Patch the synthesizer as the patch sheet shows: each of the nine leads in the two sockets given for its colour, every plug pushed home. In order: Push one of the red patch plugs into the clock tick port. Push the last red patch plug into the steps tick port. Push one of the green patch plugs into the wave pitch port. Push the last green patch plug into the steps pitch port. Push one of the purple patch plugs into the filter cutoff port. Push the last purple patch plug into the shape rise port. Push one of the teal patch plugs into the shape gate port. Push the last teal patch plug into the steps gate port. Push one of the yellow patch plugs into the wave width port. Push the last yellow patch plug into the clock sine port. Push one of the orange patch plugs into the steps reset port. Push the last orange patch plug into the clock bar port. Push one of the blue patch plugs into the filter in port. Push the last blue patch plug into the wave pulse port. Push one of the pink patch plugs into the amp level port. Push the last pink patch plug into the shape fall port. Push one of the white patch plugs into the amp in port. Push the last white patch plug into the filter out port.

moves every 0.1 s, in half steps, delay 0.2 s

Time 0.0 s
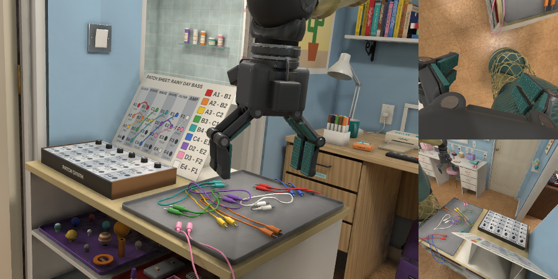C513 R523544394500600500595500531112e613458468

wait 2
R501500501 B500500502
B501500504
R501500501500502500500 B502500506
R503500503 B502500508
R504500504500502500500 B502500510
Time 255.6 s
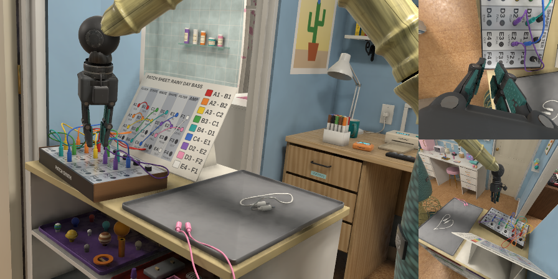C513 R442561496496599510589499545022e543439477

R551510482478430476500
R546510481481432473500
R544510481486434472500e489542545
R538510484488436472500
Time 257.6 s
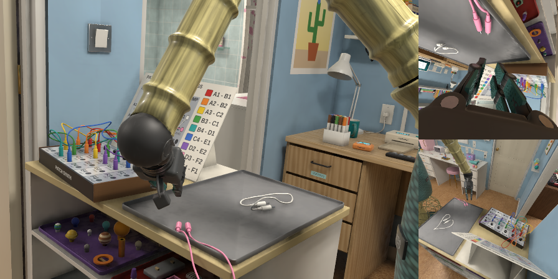C513 R489575462509555583401500512022e532443462

R527538476508480500500
R513524490503494500500
hold
hold
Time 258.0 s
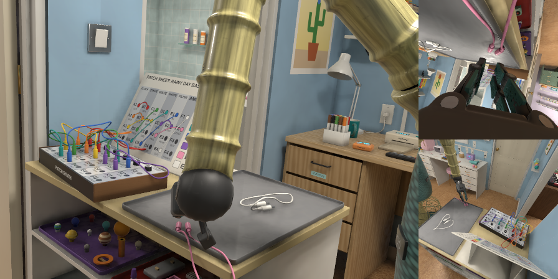C513 R498583455488545588401500486022e525445443

hold
R500500500499500499492
R501504501
R503508503
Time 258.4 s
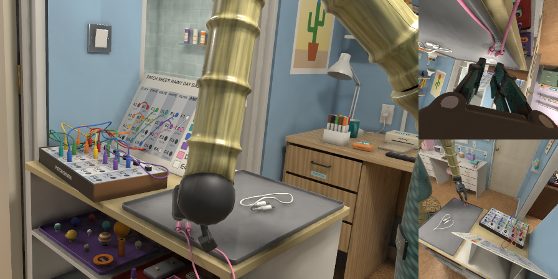C513 R498584455488545588401500486021e524446442

R504510504
R506510503500502500500
R506508503
R504508501
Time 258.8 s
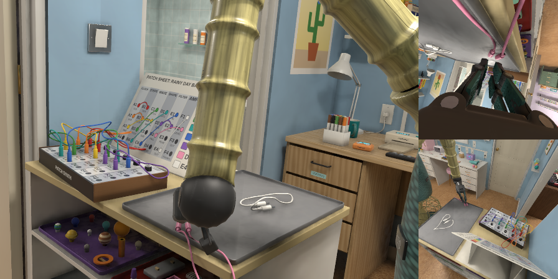C513 R499586455488546588401501486014e524447443

R503510503e490510504
R501512501e489512503
R500512500e490512499
R500512497e491510497
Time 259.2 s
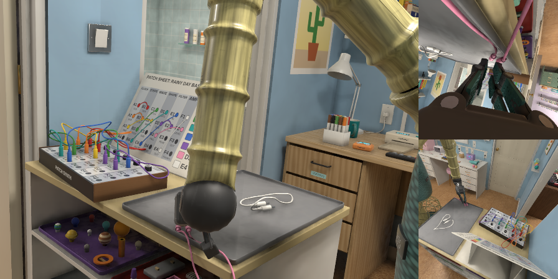C513 R500588456489546588401501487014e522448443

R500510500e491510497
R500510500e491510497
R500510500e493510499
hold
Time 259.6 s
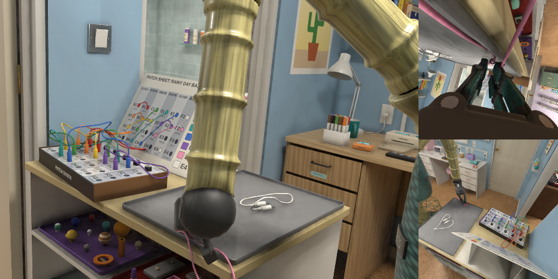C513 R500590456489546588401501487014e520450442

hold
R500502500500500500486
hold
hold
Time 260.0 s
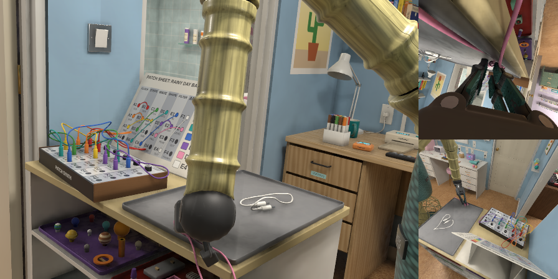C513 R500591456489546588401500487014e519452442

hold
hold
hold
R499476501497508500500
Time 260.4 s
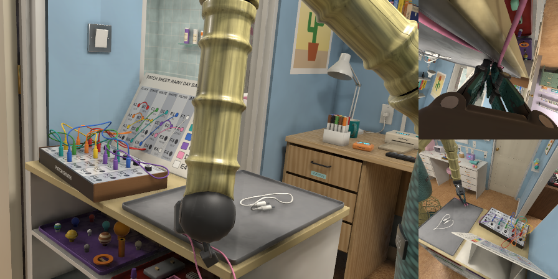C513 R500591456489545588401500487006e519452442

R497450506492518500500
R492432514483536500500e558452581
R489430523476554502500e562462611
R483440531470568505500e559476620
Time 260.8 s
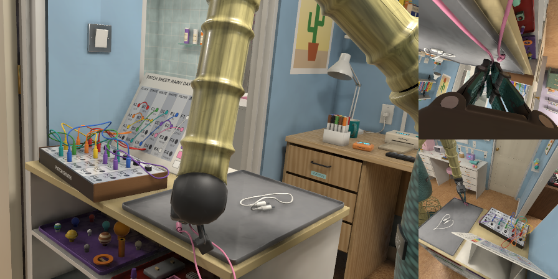C513 R499584456497549587400500496006e523447445

R483454534469572509500e552492615
R482466536472570512500e545504608
R482476538473570516500e545510603
R482484538475570520500e545514597
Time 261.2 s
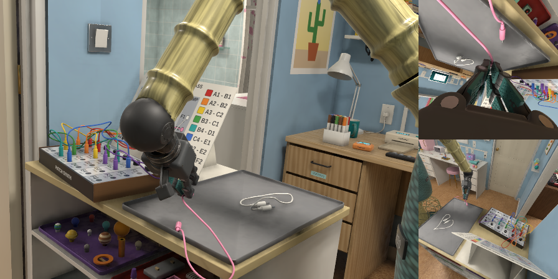C513 R496573463532567567410500544006e536442470

R483490537478570523500e549514590
R485494533482568524500e550510577
R485496530486566526500e555508570
R485496527489566528500
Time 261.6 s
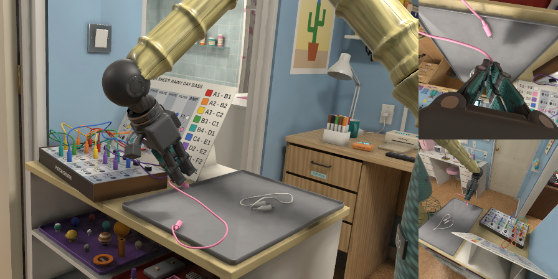C513 R492570471547583531445500583006e546444490

R486498526492568531500
R483496523495568531500
R483498520500566531500e557484528
R482498519506568531500
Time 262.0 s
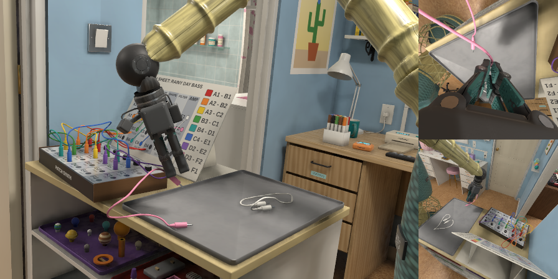C513 R489570477536593503492500600006e558444503

R480498517507568530500
R476498516510566530500
R473500516514566528500e513452440
R472500517520566525500e493446410
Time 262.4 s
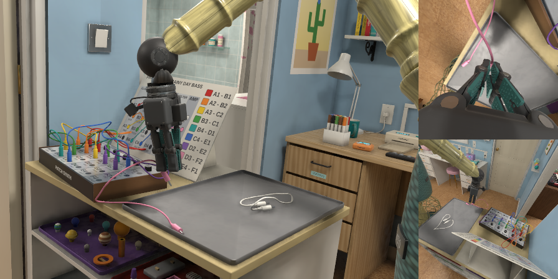C513 R485569481514599494542500591006e568439505

R469500517524568524500e473446384
R465498519526566519500e456454370
R463498520527564515500e442468359
R459500525528564511500e433488371
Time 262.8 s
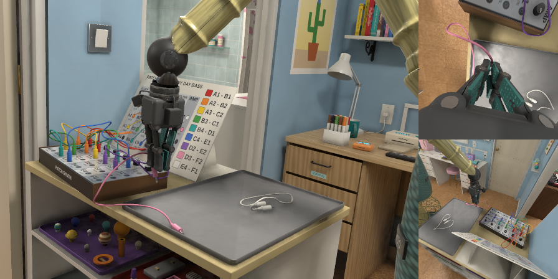C513 R478570485495600506581500559006e567429488

R456502527530564510500e428506391
R450502537533566507500e414524388
R443502547534568502500e397542382
R440508553527554498500
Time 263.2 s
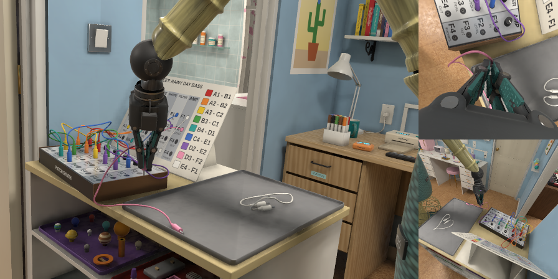C513 R469570491496596529599500514006e554426463

R443516559518534498500
R460524550510516498500
R478524529
R492516509503500500500
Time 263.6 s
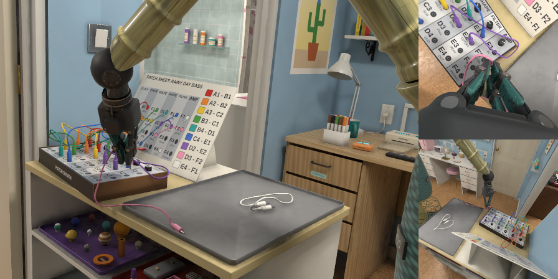C513 R457572503509590544598500479006e535436447

hold
hold
R501500501
hold
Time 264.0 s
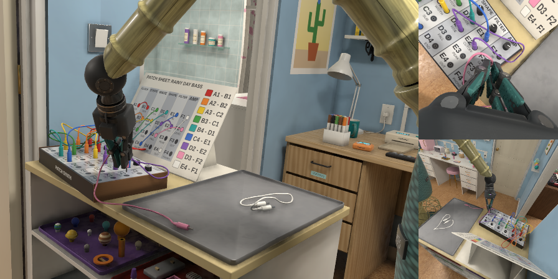C513 R455575505510589545598500478006e530440447

hold
hold
R500506500
R501510501499500501500
R501512501
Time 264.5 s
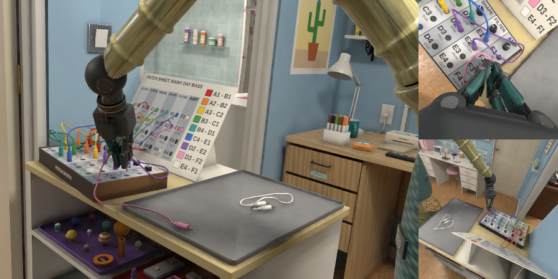C513 R455575505510589545598500479006e530440448

R500510500
R500510500
R500510500
R500512500
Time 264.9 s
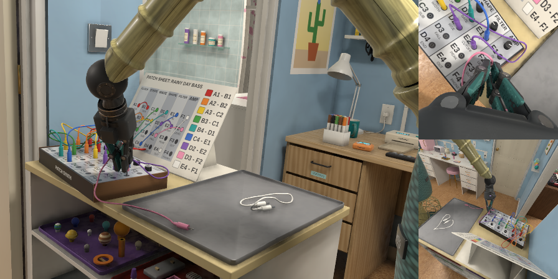C513 R455577506509589544598500479006e529441448

R500514500
R500516500e496506507
R500516500e496506507
R500520500e494508506
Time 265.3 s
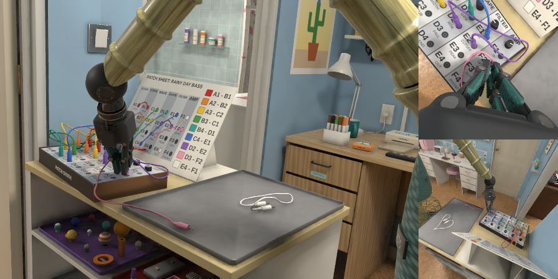C513 R455579506510589545598500478006e528442447

R501524501e493508507
R501526501e493510510
R500524500e493510510
R500528500e492512511
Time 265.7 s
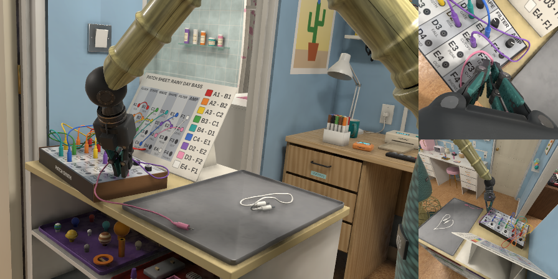C513 R455580506509589546598501478006e527443447

R500534500e492512514
R499504501497500500500e503498506
Re507496513
hold
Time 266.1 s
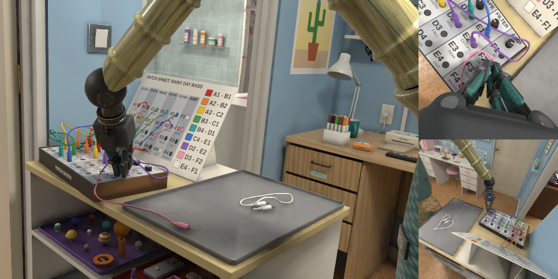C513 R455581505509588547598501478006e526444445

hold
R500504500
hold
R500500500500500500500
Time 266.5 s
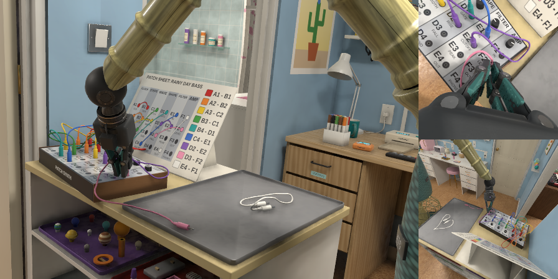C513 R455580506509588546598501478006e527444447

hold
hold
hold
R500500500500500500510
R500500500500500500506
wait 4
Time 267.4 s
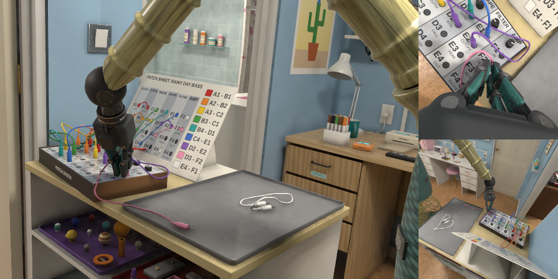C513 R455580506510588546598501478006e527444447

R500496497
R497476486497498500500
R498452473
R498428465
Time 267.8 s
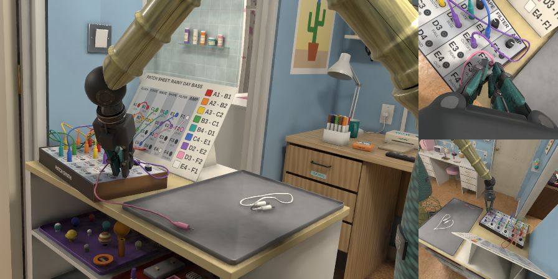C513 R455580505510589546598501478012e527443446

R500416460e546458484
R508420469
R521438484
R515466493
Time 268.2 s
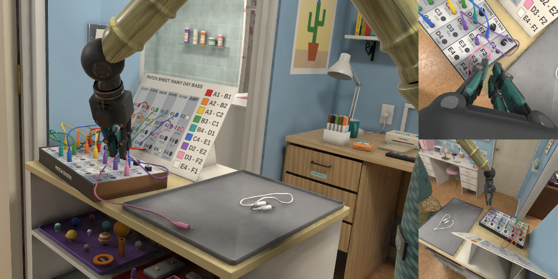C513 R455564498509589545598501479012e535436443

hold
hold
hold
R504468499493494501510
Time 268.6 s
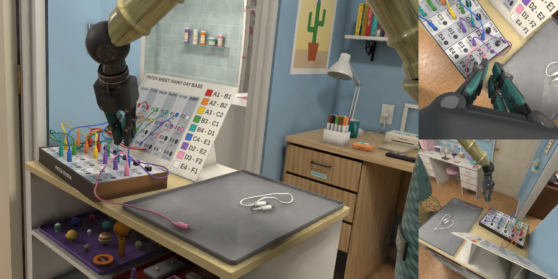C513 R457558496509589545598501479012e541431442

R513438493482486504500
R535424478465472505500e606444584
R555434461451458502500e620450598
R560468450445452499500e603470603
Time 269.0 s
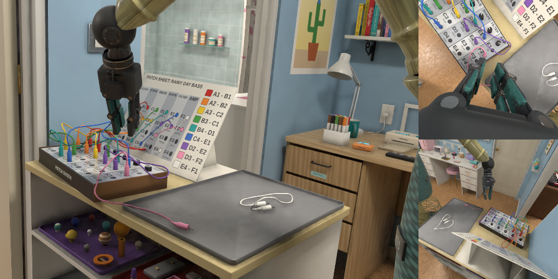C513 R459550495504593537599501486022e548427447

R562508446443452495500e571494605
R559534451445454488500e537516606
R555538455446454484500e521540624
R553538454445452479500e505562641
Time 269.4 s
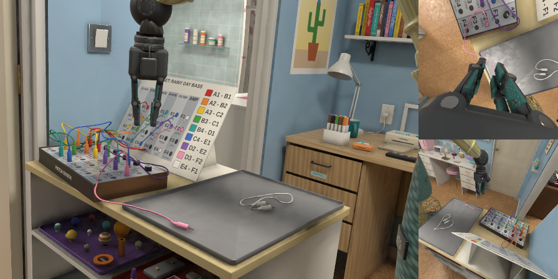C513 R472546484500600499598500521022e569420467

R553540457446452475500e485578636
R549544456449452470500
R545548454453452465500
R539556457459454462500
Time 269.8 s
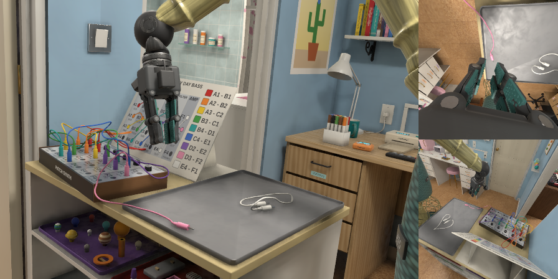C513 R483554475522591465585500553022e570431493

R535572461461454459500
R524590473466458461500e373594490
R513604481473464465500e370598473
R505588486483476475500
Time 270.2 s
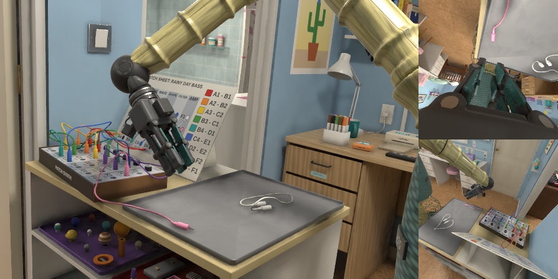C513 R491567467558568455562500579022e553449505

R504560493493488487500
R504528499499496496500
hold
R499500499500500500500
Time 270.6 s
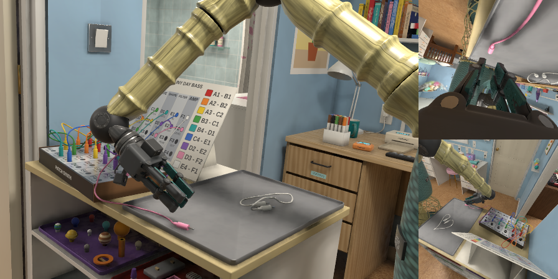C513 R493583465574553458549500587022e533466502

R500500500
R501502501500500500494
R499512496500498500500
R498524490500496500500
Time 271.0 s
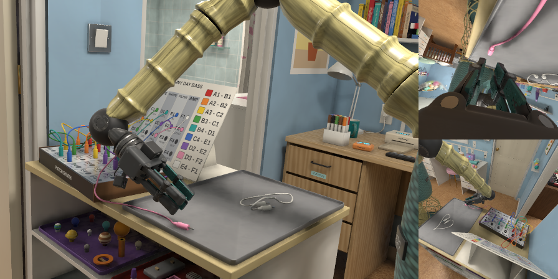C513 R492584465574553458549500587021e532467501

R497528492500496500500
R499524496
R501518499
R501514499
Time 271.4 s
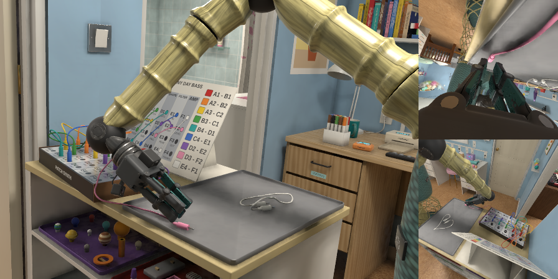C513 R492588464575552460547500588016e529470500

R500510500
R500506500
R500504500
R501502499500500500484
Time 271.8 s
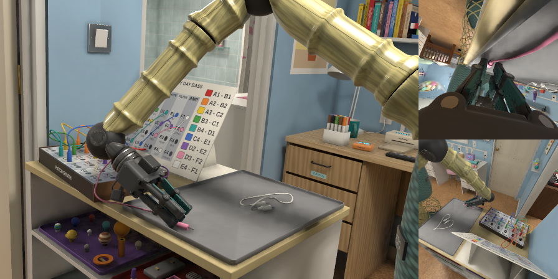C513 R492591464575552460547500588016e528472500

hold
hold
hold
hold
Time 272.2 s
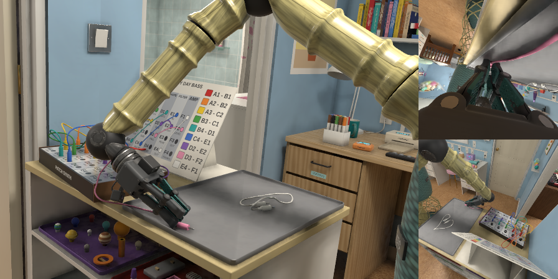C513 R492591464575552460547500588006e528472500

hold
R501474499503504503500
R501442499504510507500
R501406501509522514500
R501384501514534520500e608400519
